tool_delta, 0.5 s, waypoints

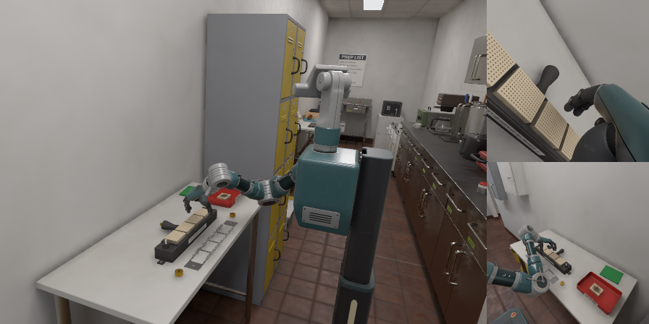R -143 558 1159, 12 93 36, -94 -1 33, 81, tips 15 -1 125, 23 93 126, 6 96 125, -10 40 66, -22 39 59. Base. Camera 665, 2 28 96, 100 -6 0

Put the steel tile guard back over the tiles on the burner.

R531428518500538500488t500506500i500496500m500494500r500500499l500500500 B500500500
